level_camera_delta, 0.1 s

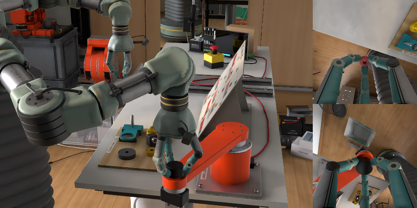R 37 538 936, 1 100 0, -97 1 26, 34, tips 0 -26 146, 20 12 146, -22 13 146. L -132 553 1664, 0 100 0, 63 0 -78, 21, tips 0 18 146, 16 -9 147, -16 -9 146. Base. Camera 723, 0 38 93, 100 1 0

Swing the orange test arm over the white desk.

R469500526501515501485t500512495i486492493m515490492 L500500500500500500485t500492496i491506496m509506496 B500500500
